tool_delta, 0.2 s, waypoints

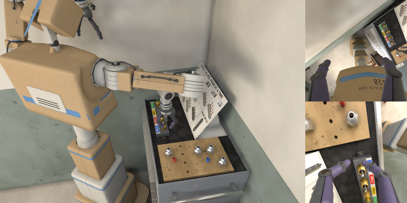R 30 837 813, 0 100 0, -99 0 12, 27, tips 0 -22 146, 0 21 147. L -365 406 1098, 0 100 0, 91 0 -42, 126, tips 0 75 146, 0 -74 147. Base. Camera 941, -4 63 78, 100 6 0

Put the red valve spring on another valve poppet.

R557483503500500498501t500500500i500500500 L500500500500500500500 B500500500
